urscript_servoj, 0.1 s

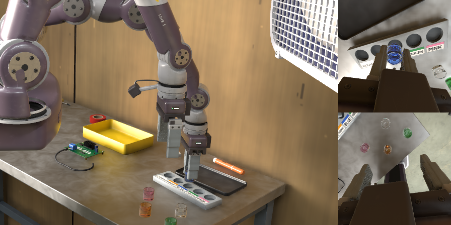R joints -16 17 37 97 0 29 16, 404 -88 210, 0 0 -100, 0 -100 0, 94. L joints -15 63 17 70 0 30 16, 516 67 61, 0 0 -100, 0 -100 0, 29. Torso joints 871. Camera 112 -1255 683, 23 92 -31, 97 -22 7
servoj([-0.2862, 0.2891, 0.6468, 1.6930, -0.0007, 0.5132, 0.2867]) # right
rq_move(0) # right
servoj([-0.2635, 1.0979, 0.2888, 1.2260, -0.0067, 0.5308, 0.2705]) # left
rq_move(177) # left
set_torso([0.871])

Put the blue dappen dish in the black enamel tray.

servoj([-0.2864, 0.2901, 0.6463, 1.6918, -0.0010, 0.5139, 0.2871]) # right
servoj([-0.2339, 1.0761, 0.2594, 1.2108, -0.0057, 0.5982, 0.2401]) # left
rq_move(198) # left
